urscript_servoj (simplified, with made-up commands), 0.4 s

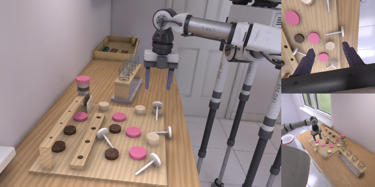R joints -60 105 79 115 72 93 65, 670 5 203, 0 0 -100, -86 51 0, 64. Torso joints 677. Base. Camera 1143 602 515, -51 -75 -42, -84 53 7
servoj([-1.0550, 1.8270, 1.3850, 2.0024, 1.2638, 1.6262, 1.1289])
rq_move(107)
set_torso([0.677])
set_base([0.000, 0.000, 0.0000])

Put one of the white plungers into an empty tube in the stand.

servoj([-1.0495, 1.8897, 1.3606, 2.0360, 1.2226, 1.6148, 0.8838])
rq_move(114)
set_base([0.000, 0.000, 0.0006])
